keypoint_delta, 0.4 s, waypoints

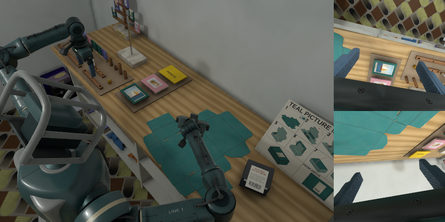R 119 874 753, 16 65 74, -96 -7 27, 110. L -369 734 959, 0 100 0, -64 0 77, 110. Base. Camera 1941, 0 73 68, 100 0 0

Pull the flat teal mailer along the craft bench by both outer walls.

R542547459505548369559552470 L500500500 B500500500
